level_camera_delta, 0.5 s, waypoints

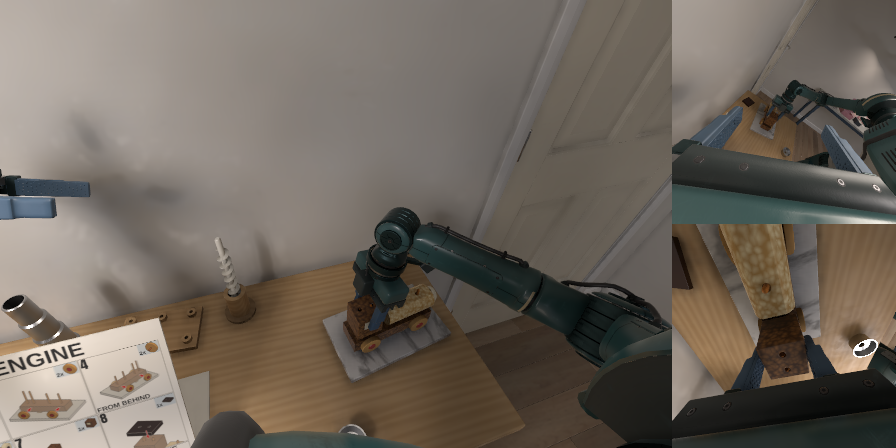R 62 542 350, -18 98 -8, 42 0 -91, 52. L -326 220 298, 91 27 31, 40 -39 -83, 110. Base. Head -17 41. Camera 1432, 0 66 75, 100 0 0

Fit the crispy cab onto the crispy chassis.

R501510500500499500494 L500500500500500500500 B500500500 E500500
